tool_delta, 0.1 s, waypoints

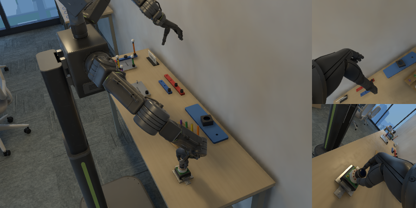R 25 1004 919, -2 100 0, -52 -1 85, 15, tips 12 20 104, 12 58 106, 5 38 58, -8 35 52, -18 34 47. L 23 598 1348, 0 100 0, -91 0 -42, 81, tips 13 10 103, 18 -89 104, 3 -90 105, -11 -90 102, -24 -88 86. Base. Camera 1079, -6 58 81, 100 9 0

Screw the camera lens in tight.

R500500500501499500503t493498500i507501500m500500500r500500499l500500500 L499500500500500500500 B500500500
